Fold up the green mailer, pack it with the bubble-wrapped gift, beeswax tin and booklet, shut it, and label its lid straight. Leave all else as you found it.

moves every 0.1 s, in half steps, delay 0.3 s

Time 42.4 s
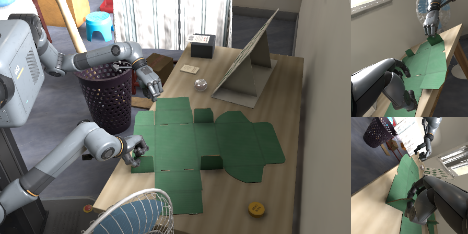C540 R468719452542591500521490597000t517536607i524550609m506544568r487540560e370704392 L473717531520595475442532575021t517480607i526428609m506456575r487460567e367702578

Rm500501498r500501499
hold
R501500499
R501502499
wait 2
Rt501509496i499492495
R501500499t501500500i500499500
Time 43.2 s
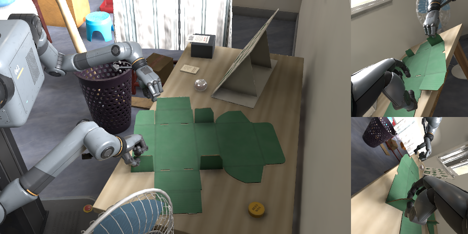C540 R468719453542591500522490597000t517536607i524550609m506545564r487542557e369704393 L473717531520595475442532575021t517480607i526428609m506456575r487460567e367702578

Rt500499500i500501500
Rt500498500i500502500
Rt500497500i500503500
Rt500497500i500503500
Rt500492500i501512500m500499504r500499504
Rt500488500i501516500m500499507r500498506
Rt500487500i501517500m500499507r500498506
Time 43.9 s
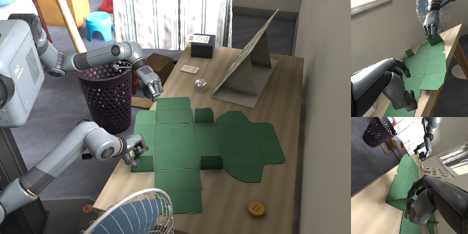C540 R468719453542591499522490597000t517533608i524552609m506545564r487542557e370704393 L473717531520595475442532575021t517480607i526428609m506456575r487460567e367702578

Rt500492500m500500506r500499506
Rt500498500m500500504r500500504
Rm500500503
hold
Rr500500501
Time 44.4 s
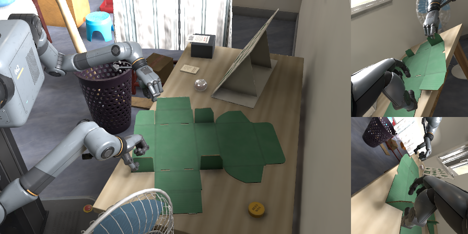C540 R468719453542591499522490597021t517519608i526571609m506544572r487540564e370704393 L473717531520595475442532575021t517480607i526428609m506456575r487460567e367702578

R500498497
Rm500500501
R500482500e504502504
R500454500e520502503
R515442507500504506500
R539452523503510517500
R560468536504514524500
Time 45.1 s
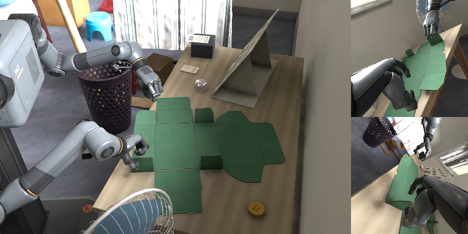C540 R468717453542591500522490597021t517520608i526572609m506543575r487540567e370704393 L473717531520595475442532575021t517480607i526428609m506456575r487460567e367702578

R570482541504514527500
R570488541504514527500
R570490541504516530500
R570490541504516530500
R570490541504516527500
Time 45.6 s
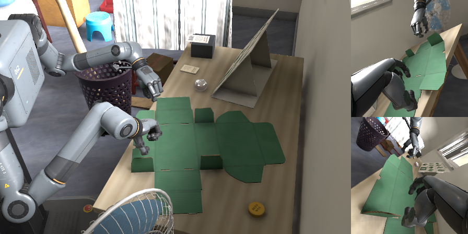C540 R477707458529596498531492595021t517520608i526572609m506543575r487540567e393703398 L473717531520595475442532575021t517480607i526428609m506456575r487460567e367702578

R553494532503512520500
R524496516
hold
R497498497501500499500
hold
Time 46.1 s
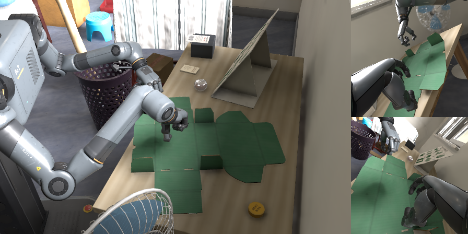C540 R496704470500600499546501589021t517520608i526572609m506543575r487540567e417694411 L473717531520595475442532575021t517480607i526428609m506456575r487460567e367702578

hold
Rt500499502i500503502
Rt499490510i501515506m500504512r500500506
Rt499472513i503535506m500528534r500510528
Rt499456506i504547499m500566537r497548547
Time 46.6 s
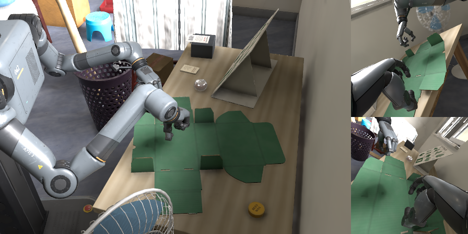C540 R497704470499600500546500589021t517520608i526572609m506543575r487540567e417694411 L473717531520595475442532575021t517480607i526428609m506456575r487460567e367702578

Rt501453490i504538493m500579520r494575536
Ri502522491m500559501r493575512
R500500500i501511494
Rm500512495r498518493
Rm500506497r499511494
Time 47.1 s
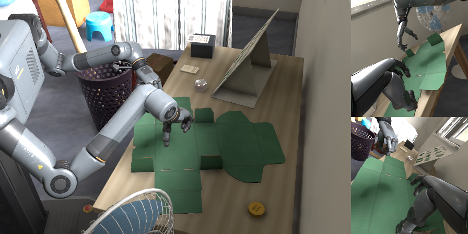C540 R497704470500600500546500589096t516483620i531619612m506600616r484579614e417694411 L473717531520595475442532575021t517480607i526428609m506456575r487460567e367702578

Rt500499498
hold
R500502500t500503501i500497503m500496503r500497503
R500506500t500506506i499492507m500491508r501490508
R500510500t500512510i499488510m500488510r501488510 L499500499500498500500
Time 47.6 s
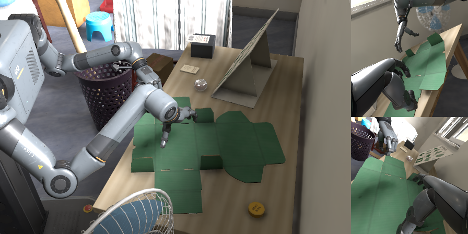C540 R497704470500600500546500589096t517463607i532629606m506631608r480629605e417694411 L473717531520595475442532575021t517480607i526428609m506456575r487460567e367702578

R500512500t500512508i499488509m500488509r501488509
R499514499t500512506i499488508m500487508r501488508 L497502497500498500500
R499514499t500508504i499487508m500487507r501487507
R500514500i499488506m500488505r501488505e493506507 L497500500500498500500
R500512500t500503502i499487505m500489503r501488502 L497500500500496500500
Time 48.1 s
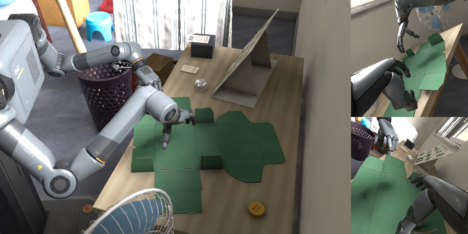C540 R497706470500600500546500589096t517474615i530619616m506620617r481619614e417695411 L473717531520595475441532574021t517480607i526428609m506456575r487460567e367702577

R500512500t500503501i499488502m500490501r501489501
R500512500t500504502i499491501m500488500r501488500 L497500497500498500500
R500514500t499505502i499490500m500489500r500495500
R500514500t499509503i500496500m500495500r500496500 L499502499500498500500
R500512500t500512502i500496500m500496500r500497500 L499502499
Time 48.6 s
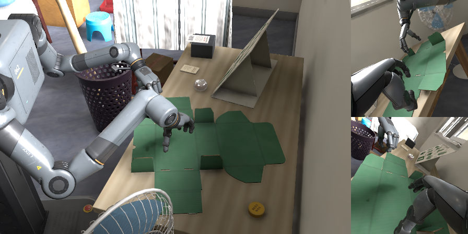C540 R497710470500600500546500589096t517483620i528600625m506601625r483600621e415696412 L472717531521595475439532573021t517480607i526428609m506456575r487460567e365702577

R500512500i500498500 L499502499500498500500
R500512500t500507500 L499502499500496500500
R500512500t500505500r500499500 L496502499
R500512500i500501500 L496500499500498500500
R500514500t500506501i500497500m500498500 L499500499
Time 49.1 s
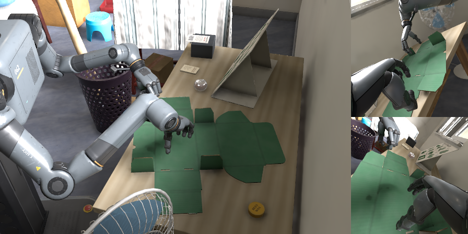C540 R497713470500600500546500589080t517494623i528591625m506591624r483592621e414697412 L472717530521595476438532572021t517480607i526428609m506456575r487460567e364703576

R500514500t500503500i500499500m500500501 L499500499499498499500
R500512500t500505500i500498500m500499500 L499500499
R500512500t500501500i500501500m500501500 L499500499500498500500
R500512500 L499502499500496500500
R500512500 L497502497
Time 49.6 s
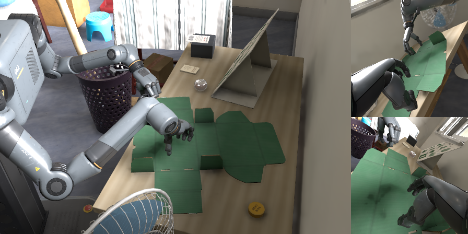C540 R497717470500600500546500589069t517503624i527589625m506589625r483591621e413697412 L471718530522594476436533570021t517480607i526428609m506456575r487460567e363703575

R500514500i500501500 L497502497500498500500
R499514499
R499512499 L497502500501498501500
R500516500 L497508497500498500500
R500530500 L499530496499498499500
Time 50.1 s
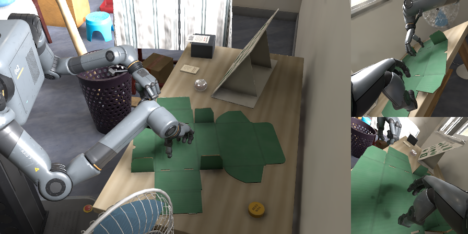C540 R497721470500600500546500589069t517504624i527589625m506590625r483591621e412698412 L471718529523594476435533568021t517480607i526428609m506456575r487460567e362704575

R500542500 L500552494497500497500
R500540500 L499554493497500497500
R500530500 L500542492497500497500
R500530497 L502522493
hold
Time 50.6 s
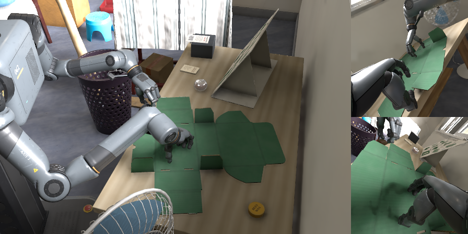C540 R497728470500600500546500589069t517504624i527590625m506590624r483591621e410699412 L470724528524594475434534567021t517480607i526428609m506456575r487460567e359705573

R499530496t500501500m500503501 L506504500
hold
L504502499
Rt499501500i500502500m500504501 L504502487
L506502477e503510483
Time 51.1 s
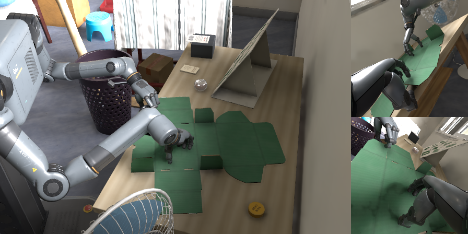C540 R497728471501600500546499589069t517503624i527589625m506588624r483591621e410699412 L470729527525593474435536567021t517480607i526428609m506456575r487460567e358705571

L506496477
Rm500505501 L506490483
Rt499501500 L506482486
L507474485
Rm500505501 L507466479503500503500
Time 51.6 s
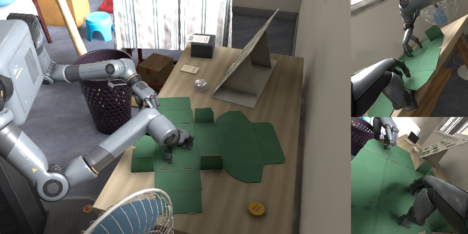C540 R497728471501600500546499589069t517503623i527589625m506589624r484591621e410700412 L470729524525593474435536567021t517480607i526428609m506456575r487460567e358707569

L508462468507498507500
Rm500506501 L509468449510490510500
Rt499502501 L512478432510482513500
L513500424507472510500
L514520425506468506500
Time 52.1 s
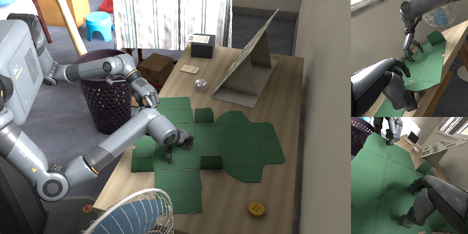C540 R497728471501600500546499589069t517503623i527590625m506589624r483591621e410700412 L470722519524594476434534567021t517480607i526428609m506456575r487460567e363707568

L512538435503468503500t501499500
Rm500507502 L511548448500472500500t501499501e489508463
L508552465500482500500e492500497
Rt499501500 L506550480500492500500e493500501
Rt499500500m500503501 L504532490
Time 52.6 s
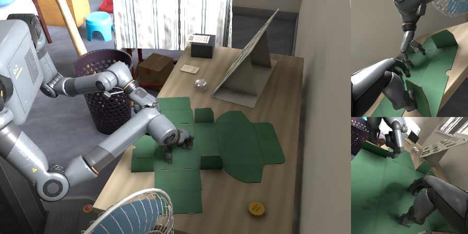C540 R497728471501600500546500589069t517504624i527590625m506589624r483591621e410700412 L472721500521597488417524550021t517480607i526428609m506456575r487460567e367712551

R500532497t500504500i500497500m500500501
Rt500507500i500495500m500498500 Lt503500502
Lt503501502
hold
Rt500506500i500497500m500500501 L507510499500502500500t503501503
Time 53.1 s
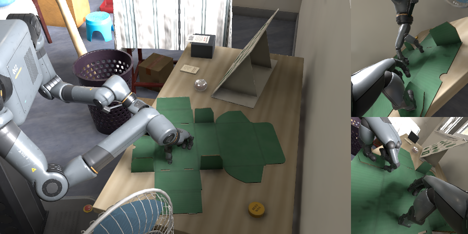C540 R497728471502600500547499588070t517503624i528590625m506589624r483591621e410700412 L472728495522597490413525542020t516479606i526428609m506456575r487460567e367712551

Rt500505500i500498500m500501500 L506476509500510500500t504502503
Rt500504500 L504442521500522500500
Ri500499500 L501432533500528503500
Rt500503501m500501501 L499446537503532506500t499500499
L499460537504534507500t498500499
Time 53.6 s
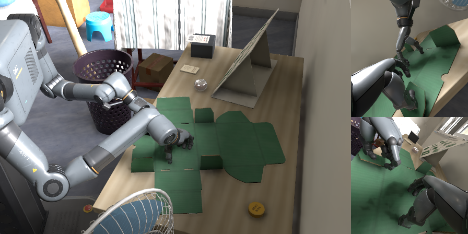C540 R497728471501600500546499589070t517502623i527589625m506588624r483591621e410700412 L472726495521597489414524545020t518479608i526428609m506456575r487460567e368712553

Rt500502501 L499468534507532507500
Rt500502500 L499474531507532507500
Ri500500501 L498478530507532504500
L495490521511528495500
L493502510513524485500
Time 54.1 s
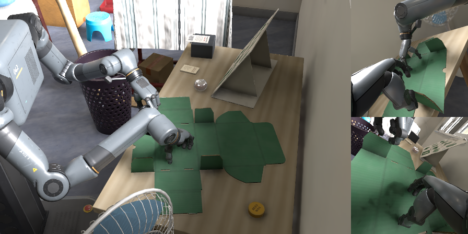C540 R497728471501600500546500589070t517503624i527590624m506588624r483591621e410699412 L470711506513598488432518572021t518480608i526428609m506456575r487460567e378706568

L491508503514522480500
L490512501515520478500
L490512501515520478500
L489512503515520478500
L491512503515520478500e473496512
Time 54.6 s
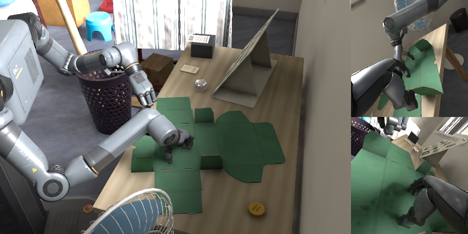C540 R497728471501600501546499589070t517503623i527590625m506588624r484591621e410700412 L468710510520598495452515587021t518480608i526428609m506456575r487460567e380701576

L491512503513518479500
L497508500509512489500
hold
hold
L506504500
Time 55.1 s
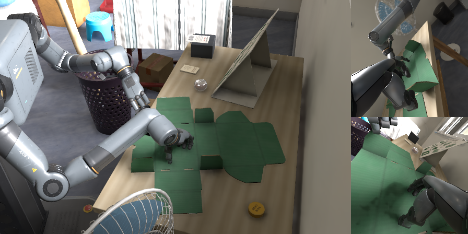C540 R497728471501600501546499589070t517503623i527590625m506588624r484591621e410699412 L465712511541591501472511595021t518480608i526428609m506456575r487460567e373699581

hold
L506504500
L508506500
L510506499
hold
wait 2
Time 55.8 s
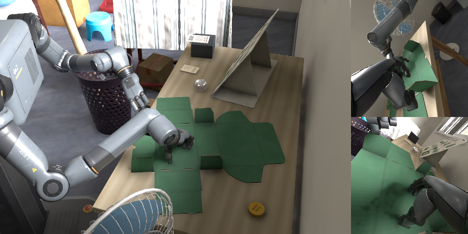C540 R497728471501600501546499589070t517503623i527590625m506588624r484591621e410699412 L465712511542591502474510596021t518480608i526428609m506456575r487460567e373699581

L504516499
L506530497
L506534494
L506530494
L506520497500498500500
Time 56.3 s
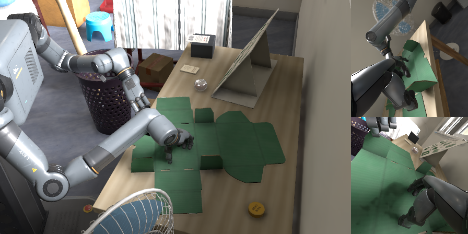C540 R497728471501600501546499589070t517503623i527590625m506588624r483591621e410699412 L465714510542591502474510596021t518480608i526428609m506456575r487460567e372699581

hold
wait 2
Lt499495499i499505500
hold
Lt500495500
Li499505500
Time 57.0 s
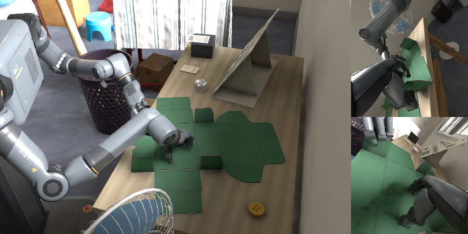C540 R497728471501600501546499589070t517503623i527590625m506588624r484591621e410699412 L465719510543590502473510596021t518480608i526428609m506456575r487460567e371700580

Li499505500
Lt500498500
Lt500497500i500505500
Lt500496500i500505500
Li500505500
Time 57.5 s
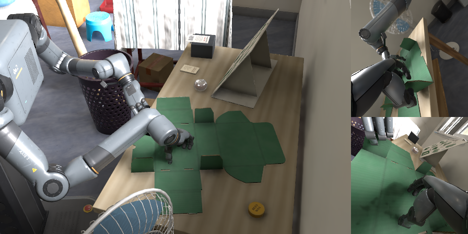C540 R497728471501600501546499589070t517503623i527590625m506588624r483591621e410699412 L465719510543590502473510596012t517474608i526435609m506456575r487460567e371700580

Lt500497500i500505500
Lt500497500i500505500
Lt500497500i500505500
Lt500496500i500505500
Lt500495500
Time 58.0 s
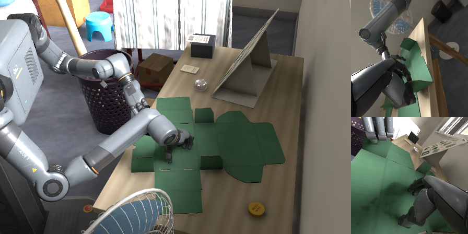C540 R497728471501600501546499589070t517503623i527590625m506588624r484591621e410699412 L465719510543590502473510596004t518470608i525443609m506456575r487460567e371700580

Lt500495500
Lt500498500
Lt501495496i500506496m500500499r500500499
Lt501489493i499511492m500500497r500500497
Lt502484491i499515489
